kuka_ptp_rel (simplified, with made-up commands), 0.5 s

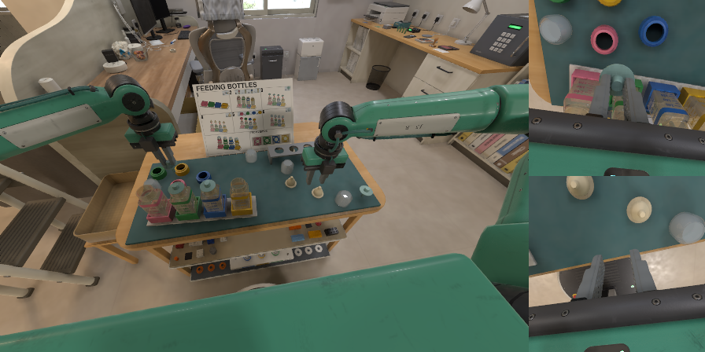R joints 110 54 -113 128 -85 77 -106, 452 -226 844, 1 0 -100, -5 -100 0, 33. L joints 97 48 -92 106 95 -91 55, 570 228 884, 1 0 -100, -5 -100 0, 17. Torso joints 492. Base. Camera 131 -12 1279, 64 -10 -76, -15 -99 0

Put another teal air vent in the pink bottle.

R: PTP_REL {A1 1.01, A2 18.72, A3 -4.92, A4 -2.16, A5 -4.87, A6 2.25, A7 -19.46}
L: PTP_REL {A1 3.83, A2 12.16, A3 2.77, A4 13.44, A5 4.43, A6 -4.40, A7 1.84}
L: GRIP(12.7)
